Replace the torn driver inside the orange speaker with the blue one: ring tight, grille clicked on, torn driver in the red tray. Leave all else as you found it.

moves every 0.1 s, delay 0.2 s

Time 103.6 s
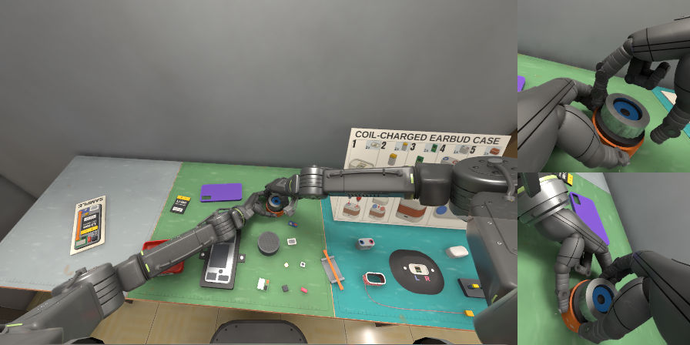C551 R514646341501600499422501562058t513504605i520575605m505575605r492533553l482533548e592565300 L511654342586550508509500400057t514496605i520426605m506427606r491464547l482465543e419615270

R501498504501461500500r500500502l500500501
R499498501500457501500l500500501
R499498498499452502500l500500501
R499498497499443502500e476530505
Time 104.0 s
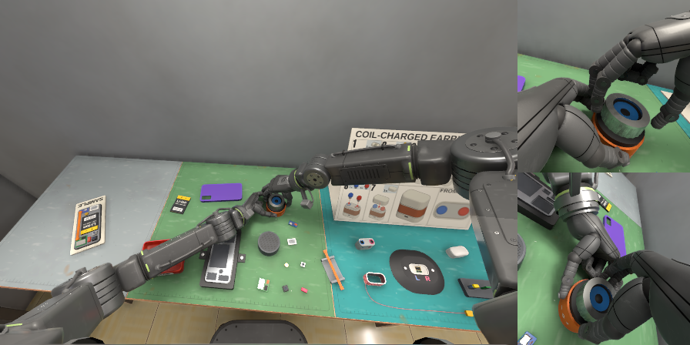C551 R515646342502600501403502526058t513504605i520575605m505575605r492533555l482533549e589564302 L511654342586550508509500400057t514496605i520426605m506427606r491464547l482465543e419615270

R499498498499437502500
R498498498500437502500
R498498498499446502500t499504500i500496500m500496500
R498499498500463501500t499505500i500495500m500495500
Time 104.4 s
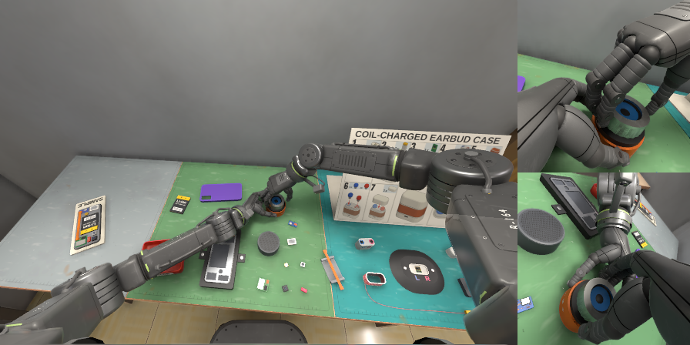C551 R515646342501600500406501466058t513504605i520575605m505575605r492533555l482533549e580572304 L511654342586550508509500400057t514496605i520426605m506427606r491464547l482465543e418615270

R499499499500479500500i500495500m500495500
Rt500504500i500495500m500495500
Rt500499500i500495500m500495500
Rt500499500i500495500m500499500
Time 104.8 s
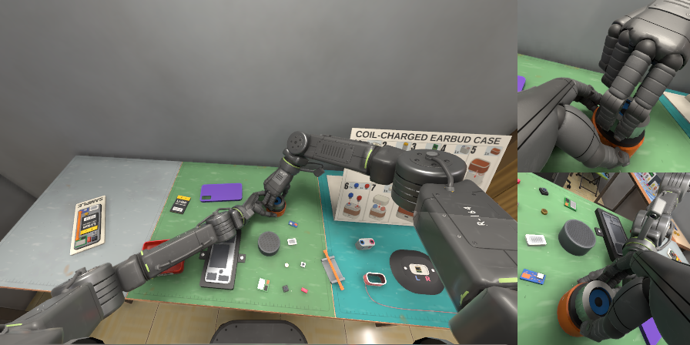C551 R515645341499600500426499432050t512507605i520570605m505570605r492533555l482533549e573574306 L511654342586550508509500400057t514496605i520426605m506427606r491464547l482465543e419615269

R500500499500501499500t500508500i500497500m500496499e499496500
R501500499500508499500t501520498i499492499m500491498r500500498l500500499
R501500499500519500500t502530494i499486498m500486496l500500498
R501500499500538500500t502530493i499485498m500485496r500500497l501500498
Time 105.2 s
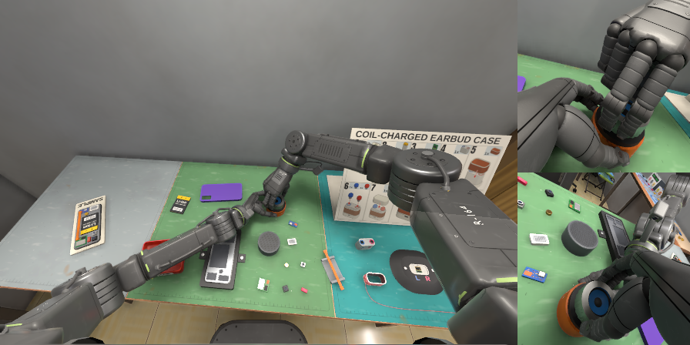C551 R515645341499600500428500431047t513508605i520568605m505568605r492533555l482533549e572573306 L511654342586550508509500400057t514496605i520426605m506427606r491464547l482465543e419615269

R501500499501555500500t502531492i499483497m500483495l501500498e545489486
R501500499501568499500i498483497r500500498l501501498
R501499499501569500500t502529493r500500498l500500498
R500499499500559502500r500500498l500500498
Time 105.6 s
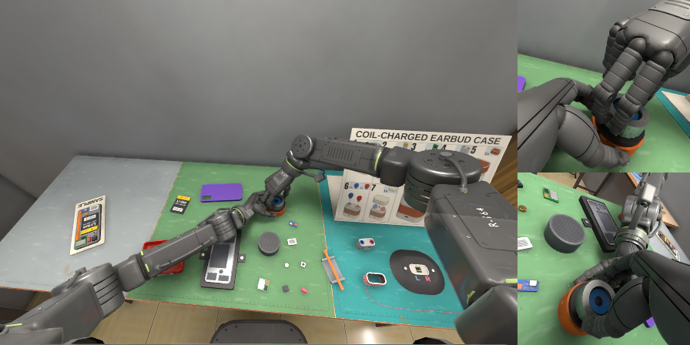C551 R515646341501600500406501466044t513511605i521567605m505568605r492533552l483533547e584570303 L511654342586550508509500400057t514496605i520426605m506427606r491464547l482465543e419615270

R500499499500546503500e502460506
R501499499500537502500r500500498l500500498e493461509
R500500497500532501500e497480504
R499500496499535500500e514520489
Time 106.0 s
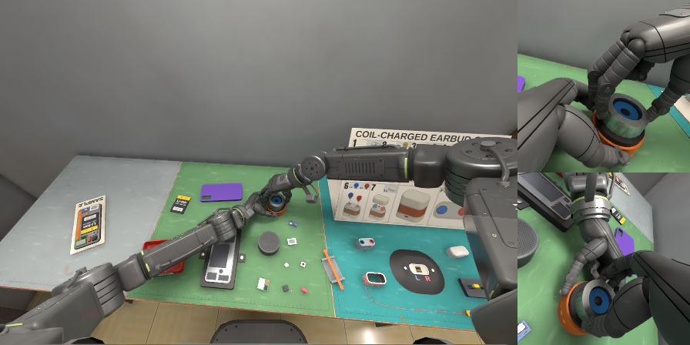C551 R515646342501600500404501528044t513511605i521567605m505568605r492533550l482533545e588559303 L511654342586550508509500400057t514496605i520426605m506427606r491464547l482465543e419615270

R500500497500547500500r499501499l500501499e522550478
R501500500501556500500t504530493
R503499502502556500500t508529493r500501499
R502499502503548500500
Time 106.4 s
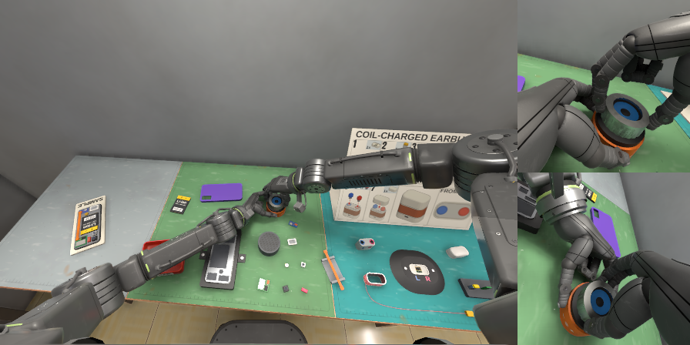C551 R514646340501600498418502558044t509511604i520567605m505569605r492533549l482534544e591563300 L511654341586550508509500400057t514496605i520426605m506427606r491464547l482465543e419615269

R502499501502536500500
R502499501501524500500t508530493r500501499l500501499
R502499500501514500500
hold
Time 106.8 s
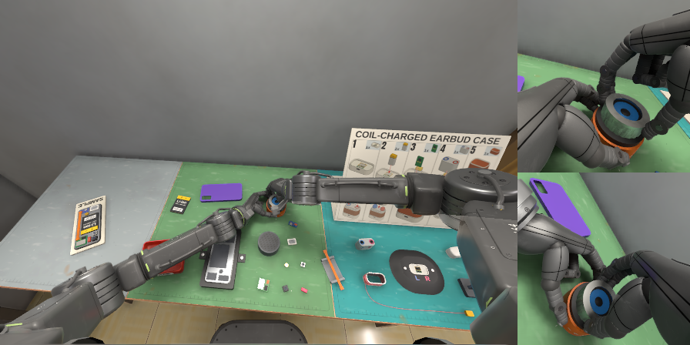C551 R514646341500600500463500593044t510511604i521567605m506569605r492534548l482534543e591578296 L512654341586550507509500400057t513496605i521426605m506427606r491464547l482465543e419615270

hold
Rt508530492r499501500
hold
Rt508526494i497486497m499485496
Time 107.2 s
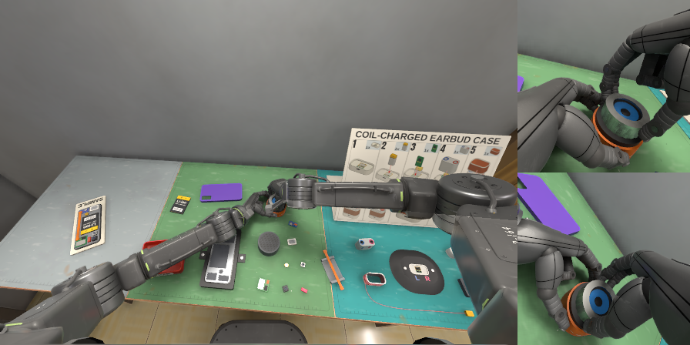C551 R514646341500600500470500595044t511511605i521567605m506569605r491536547l482535542e591579296 L512654341586550507508500400057t513496605i521426605m506427606r491464547l482465543e419615270

Rt503511499i498494499m499494499
Rt500499500i500501500m500501500r501499500
Rt500499500i500501500
Rt500498500i500501500m500501500
Rt501498500i500502500m500502500
Rt501495500i499504500m500504500
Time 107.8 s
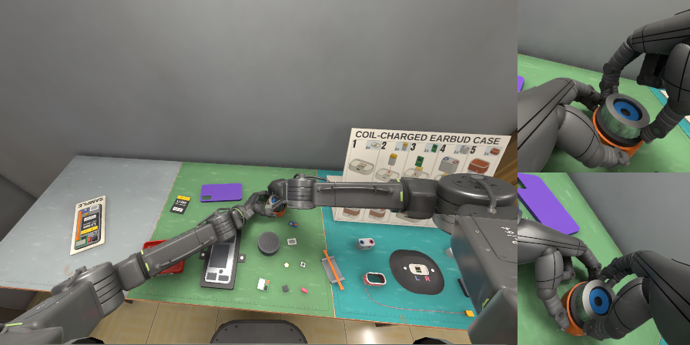C551 R515646341500600500470500596049t510509604i522569605m506571605r492535547l482535542e591579296 L511654342586550507509500400057t514496605i520426605m506427606r491464547l482465543e419615270

Rt501494500i498507500m500507500r500498502l500500502
Rt501496500m499504500r500499505l500499503
Rt501499500i499502500m499500500l501498505
R499499499i500499500r499500503l500499503
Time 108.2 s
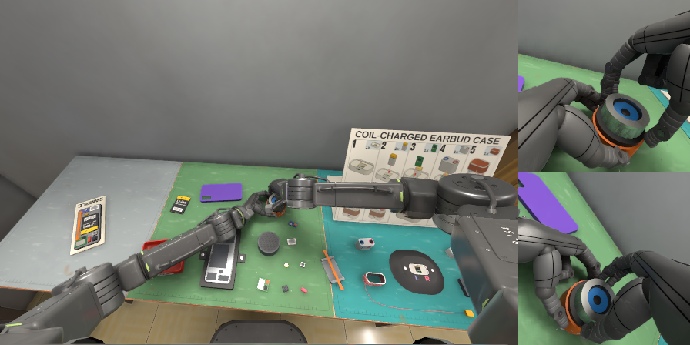C551 R515646341500600500471500596058t511504605i521574605m506576605r492534548l482535543e591579296 L511654342586550508509500400057t514496605i520426605m506427606r491464547l482465543e419615270

R499492499t501501500i500498500r499500502l500499504e500493503
R500482497500501501500t501498500i500502500m500502500l500499503
R502480488499503506500t501492500i500508500m500508500r500500502
R503484476498506513500t500488499i499510500m500512500
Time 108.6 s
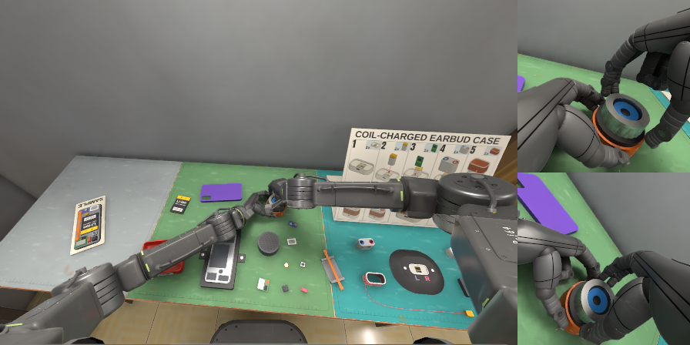C551 R515644341500600500471500596059t512504605i520575605m505575605r491534553l482533549e591577296 L511654342586550508509500400057t514496605i520426605m506427606r491464547l482465543e419615270

R505492465497509519500r500500502
R506498460496510522500i500505500
R506501458496511523500
R506503458496511523500e528514463
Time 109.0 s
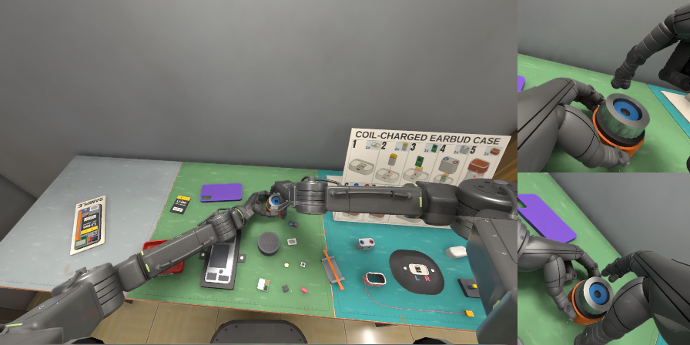C551 R515640333483599499479498598080t512492604i520585605m505587605r492533555l482533550e599579289 L511654342586550508509500400057t514496605i520426605m506427606r491464547l482465543e419615270

R505504458496511523500e526514462
R505504458496511523500e525513460 Lt502454487i497526496
R504504461497510521500e521512462
R504503465497509519500
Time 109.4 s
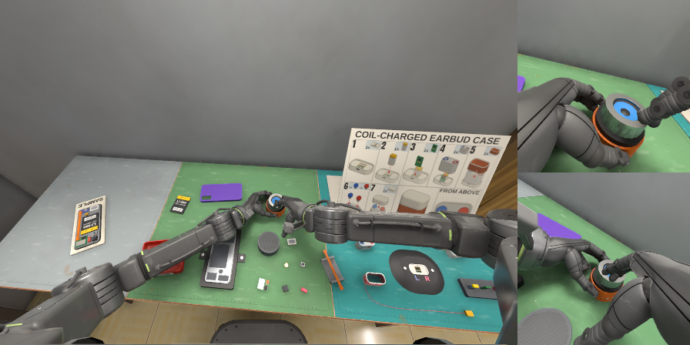C551 R516641320459591499492498600080t512492604i520587605m505587605r491533555l482533550e607584277 L511654342586550508509500400057t514496605i520426605m506427606r491464547l482465543e419615270

R503502475498506513500
hold
hold
R499500498
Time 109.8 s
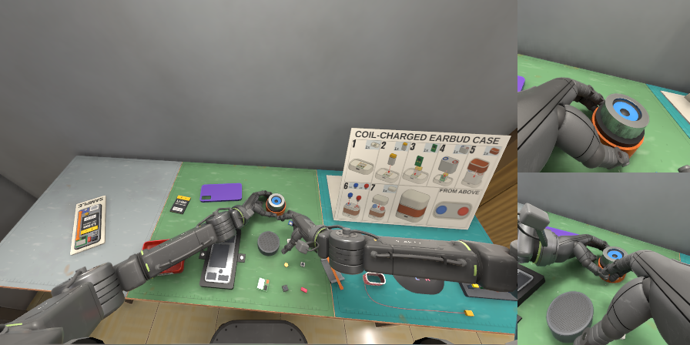C551 R517642311444583501500500600080t512492604i520587605m505587605r491533555l482533550e612586268 L511654342586550508509500400057t513496605i519426605m506427606r491464547l482465543e418615270

R499500499500500501500
hold
hold
hold
R495506500
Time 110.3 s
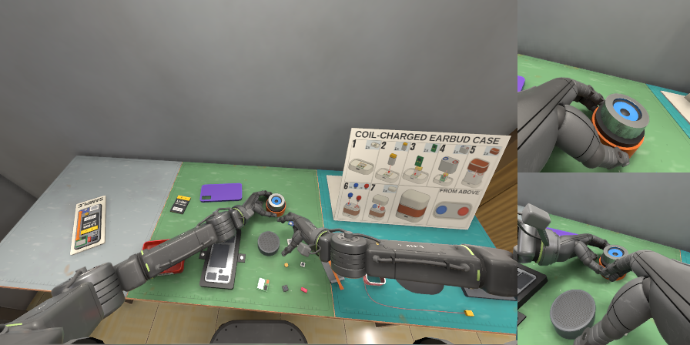C551 R517642310443582500501500600080t512492604i520587605m505587605r491533555l482533550e612587267 L511654342586550508509500400057t513496605i519426605m506427606r491464547l482465543e419615270

R490512500
R484519500
R481522500500501500500
R482522500
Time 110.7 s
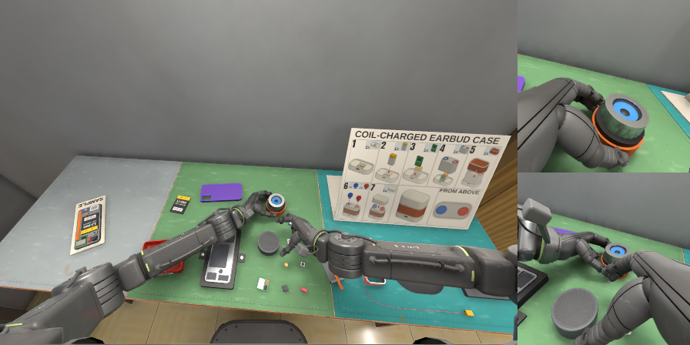C551 R515645311443582500501500600080t512492604i520587605m505587605r491533555l482533550e610589268 L511654342586550508509500400057t513496605i519426605m506427606r491464547l482465543e419615270

R485519500
R488515500
R490512499t500506501i500497500m500497500
R493509499t500512501i500492500m500492500
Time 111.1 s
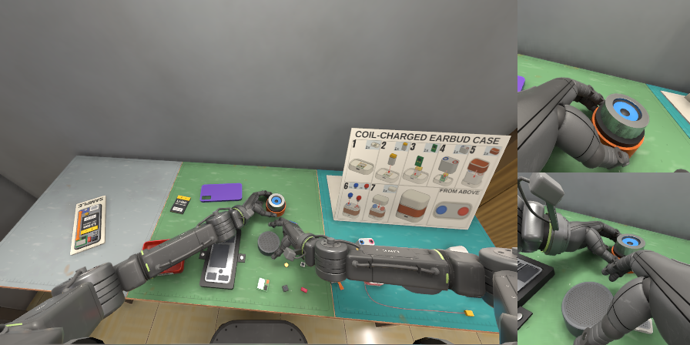C551 R510651311442582501501500600080t512492604i520587605m505587605r491533555l482533550e605595269 L511654342586550508509500400057t513496605i519426605m506427606r491464547l482465543e419615270

Rt500515501i500488500m500488500
Rt500512500i500489500m500488500
Rt500511500i500488500m500488500
Rt500508500i499497500m500497500
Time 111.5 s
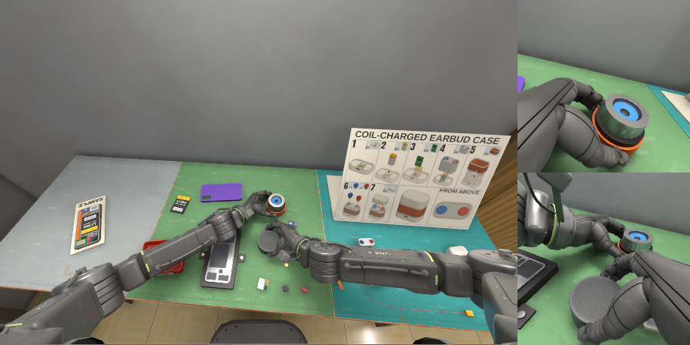C551 R508654311443582501502500600061t512503605i520577605m505577605r491533555l482533550e603597270 L511654342586550508509500400057t513496605i519426605m506427606r491464547l482465543e419615270

Rt502527497i499489500m500490498r500501498l500500499
Rt504544490i498482499m500483497r500500497l501500498
Rt504547487i498478498m500479495
Rt504547486i498475497m500477495r500500498l501501498
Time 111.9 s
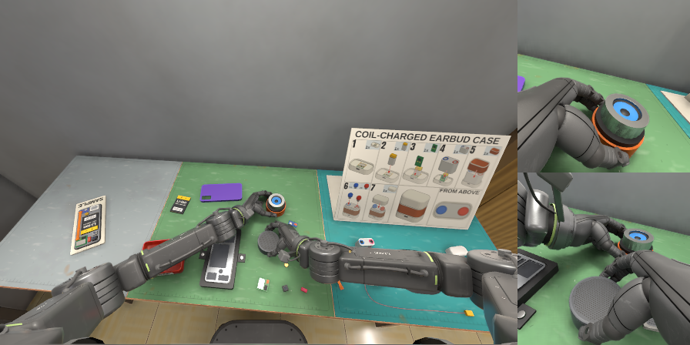C551 R508654311443582501502500600059t513504604i520576605m505576605r492534554l482533549e603597270 L511654342586550508509500400057t513496605i519426605m506427606r491464547l482465543e419615270

Ri498474497r500500498l501500498
R499496500r500500498
R500489500r500500498l500500498
R500477502e505488508
R501465504r500500498l500500498e507482512
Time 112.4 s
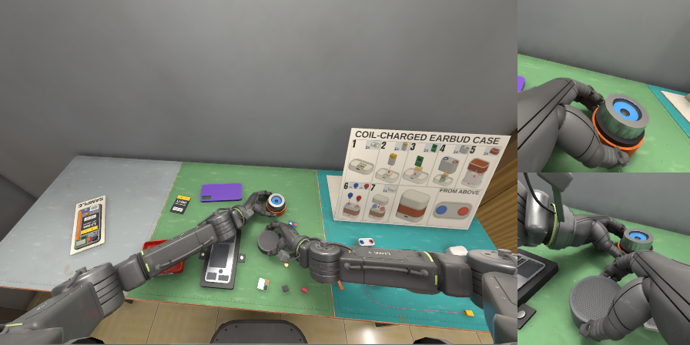C551 R508653311443582501502500600058t513505605i520576605m505576605r492534551l483533546e603597270 L511654342586550508509500400057t513496605i519426605m506427606r491464547l482465543e419615270

R503459514500501499500
R506459528500502500500
R510468543500504500500r500501499l500501499
R513481555500506500500
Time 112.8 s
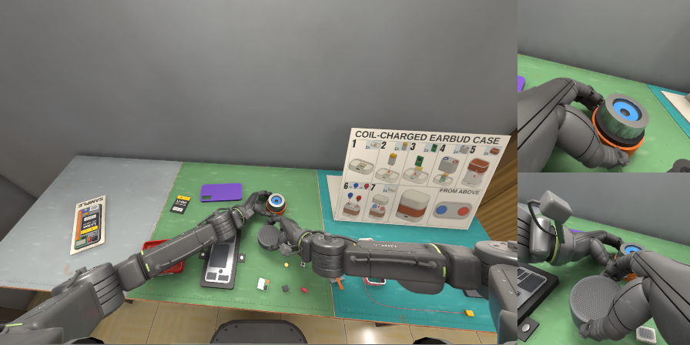C551 R509643314443582501502500600058t512505605i520576605m505576605r492533549l482533544e605591274 L511654342586550508509500400057t513496605i519426605m506427606r491464547l482465543e419615270

R513492558500507500500e495486518
R512498553500507500500e492490517
R510501544r500501499l500501499
R508503533
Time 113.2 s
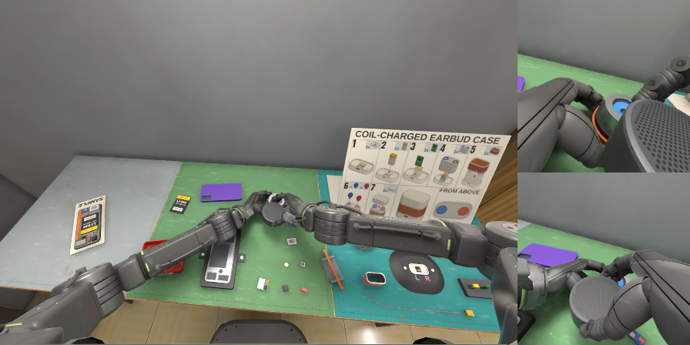C551 R513637330443582504508500600058t512505605i520576605m505576605r492534548l482534544e605586279 L511654342586550508509500400057t513496605i519426605m506427606r491464547l482465543e419615270

R505503522
R503502512501501500500
hold
hold
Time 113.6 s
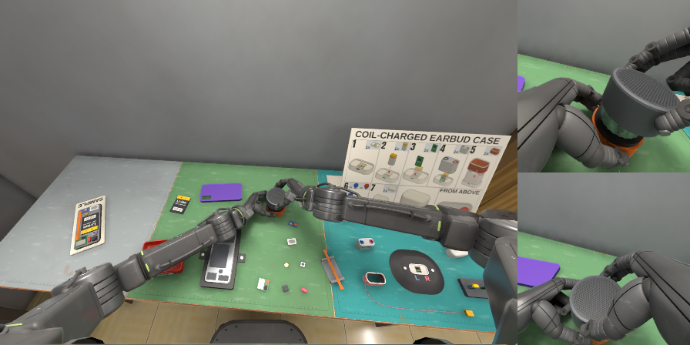C551 R515638341443582506511500599058t512505605i520576605m505576605r492535547l482535543e603585282 L511654342586550508509500400057t513496605i519426605m506427606r491464547l482465543e419615270

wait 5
R499500499
hold
hold
R499506499499500499500
R498513499499500498500
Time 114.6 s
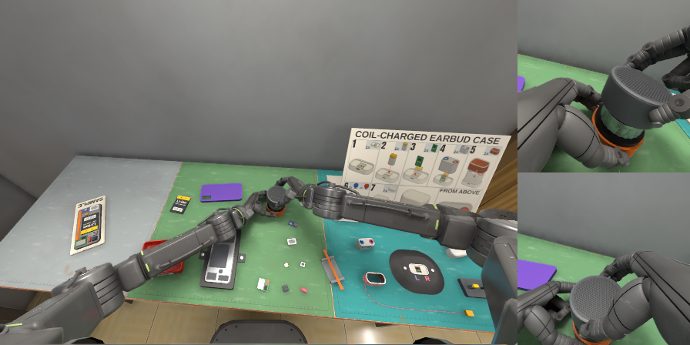C551 R516638342443582507512500599058t512505605i520576605m505576605r492535547l482535543e603585282 L511654342586550508509500400057t513496605i519426605m506427606r491464547l482465543e419615270

R498518499
R498518499 Lt501454487
R500515499500500499500
R500513499
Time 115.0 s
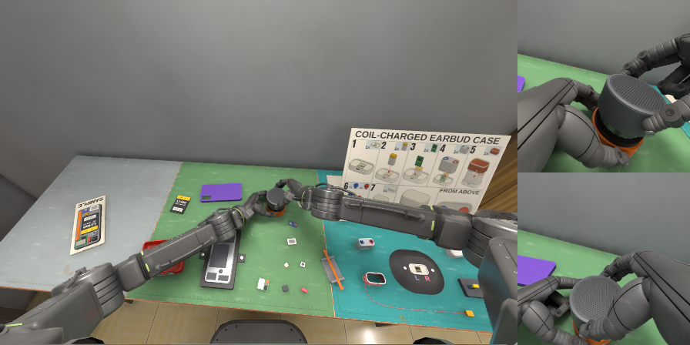C551 R515642342444583506512501599058t512505605i520576605m505576605r492535547l482535543e602587282 L511654342586550508509500400057t513496605i519426605m506427606r491464547l482465543e419615270

R500511500
R499511499
R499511499
R499513499e496504501
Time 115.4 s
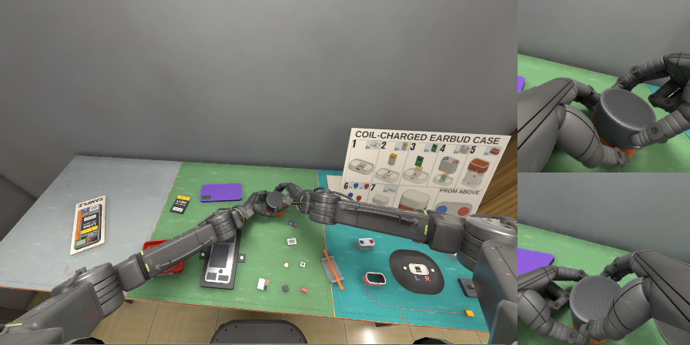C551 R515646342445583506512501599058t513505605i520576605m505576605r492535547l482535543e601589281 L511654342586550508509500400057t513496605i519426605m505427606r491464547l482465543e419615270

R499513499
hold
hold
hold
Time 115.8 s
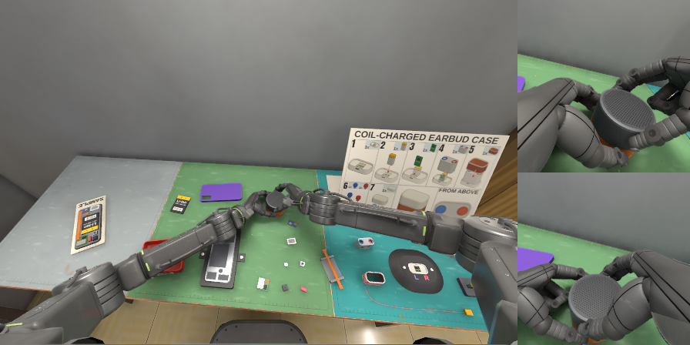C551 R515647343444583507511500599058t515505605i521576605m507575605r492535547l482535543e600589282 L511654343586550508509500400057t512496605i519426605m505427606r491464547l482465543e419615271

R498507499
R498503499 L499502500
R498499499
R498496499
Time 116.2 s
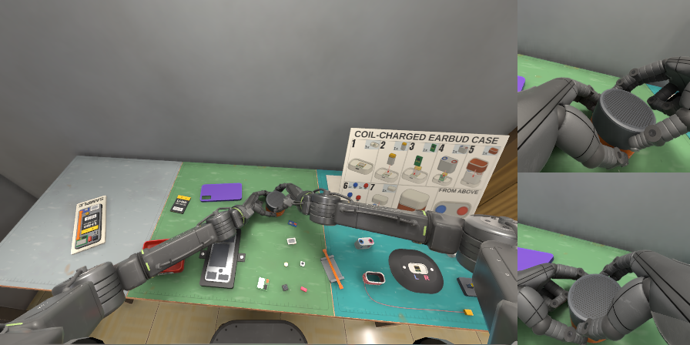C551 R516647343444583507511500599058t516504605i521576605m507575605r492535547l482535543e601589282 L511654343586550508509500400057t512496605i519426605m505427606r491464547l482465543e419615271

R498496499
hold
hold
hold
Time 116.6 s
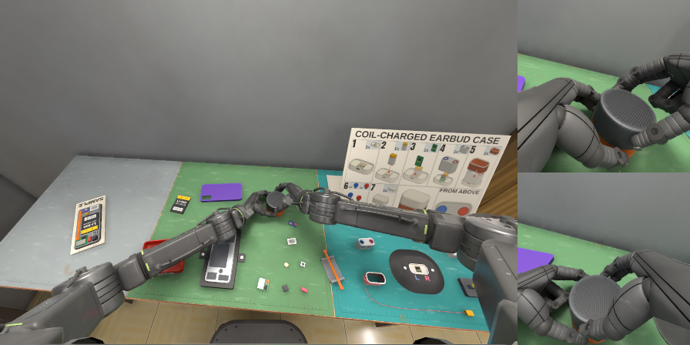C551 R515646342445583506512501599058t513505605i520576605m505575605r492535547l482535543e601588282 L511654342586550508509500400057t513496605i519426605m506427606r491464547l482465543e419615270

R499499499t505547485m500476495r499501499 L499501499
R499500499t504536493i499481499m500482497 L499500499
Rt501513500i500493501m500494500r500501500
Rt500499500i500501500m500501500r501499501
Rt500499500m500501500
Rt500499500i500502500m500502500
Rt500499500i500502500m500502500
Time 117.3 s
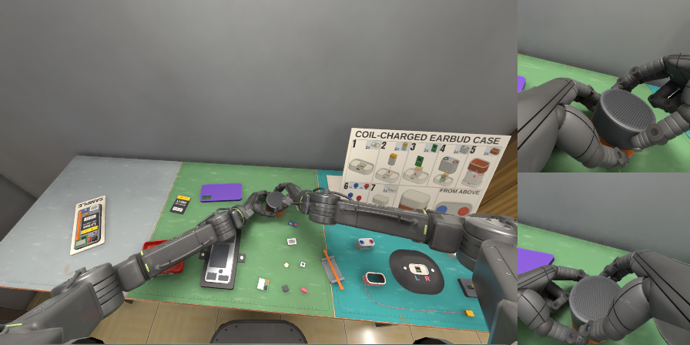C551 R515646342445583506512501599062t513503605i520577605m505577605r492535547l482535543e601589282 L511654342586550508509500400057t513496605i519426605m505427606r491464547l482465543e418615270

Rt500495499i500505500m500505500r500500501l500499501
Rt500490499i499507500m500511500r499500503
Rt500492499m500509500r499499503l500499503
Rt500496500m500504500r499499506
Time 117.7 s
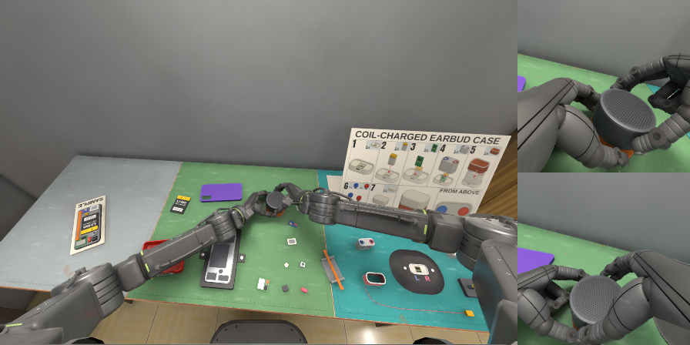C551 R515646342445583506512501599072t513498604i520583605m505583605r492535549l482534543e601589282 L511654342586550508509500400057t513496605i519426605m505427606r491464547l482465543e418615270

R501499499t500498501i500502500m500501500r500499504l501499505
R505492498t500496499i500503499m500502500r500500504
R510484497t500496499
R517475496
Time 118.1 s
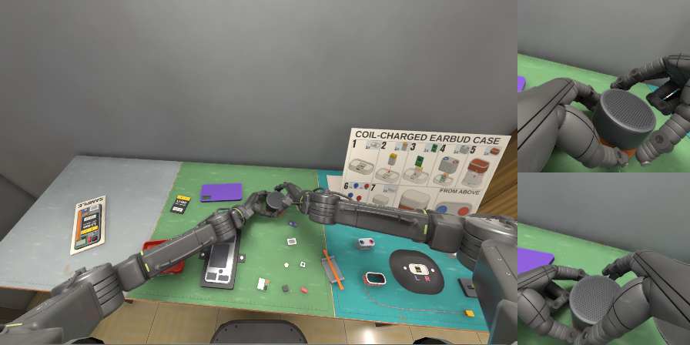C551 R515646341445583506512501599080t512492604i520587605m505588605r492534554l482533547e601589282 L511654342586550508509500400057t513496605i519426605m505427606r491464547l482465543e419615270

R523469494l500500501 L500499500
R530461491l500500501e529468486 L502494501
R536454488e533462480 L505489504
R540449486e535458474 L513486511
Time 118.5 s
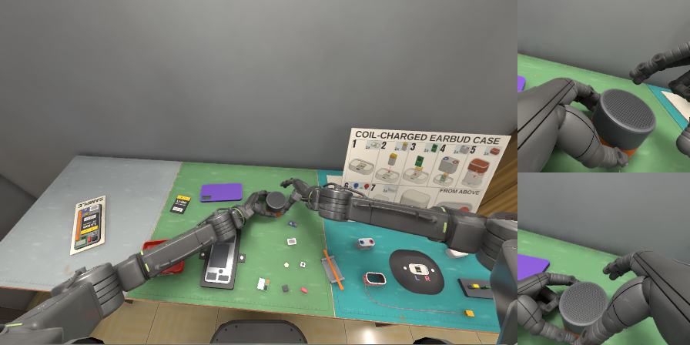C551 R522637340445583506512501599080t512489603i520589604m505590605r492534555l482533549e608582278 L511654342586550508509500400057t512496605i519426605m505427606r491464547l482465543e418615270

R540449485e533459470 L522488517t506455488i499526496m500521496
R534456486 L531491524
R526467489 L537495530t509455488
R515480493 L540497534
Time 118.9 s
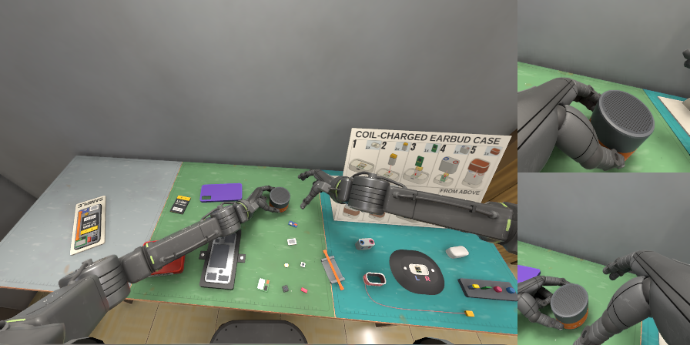C551 R535621336445583506512500599080t512489603i520589604m505590605r492534555l482533550e618569270 L517650347586550508509500400056t508495604i520426605m506426606r491464547l482465543e423614275

R507490496 L541498535
R502496498 L538499532
L533500528
L524503520t507454487
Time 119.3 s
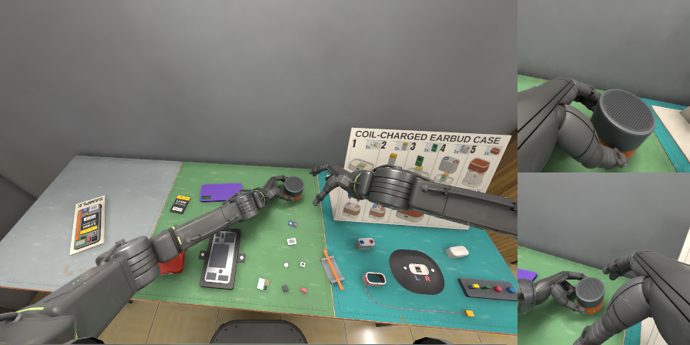C551 R538616334445583506512501599080t512489603i520589604m505590605r492534555l482533550e621565265 L530650357586550508509500400057t511496605i520426605m506427606r491464547l482465543e438611284

L516506513
L509508507
L505509503
L502507501
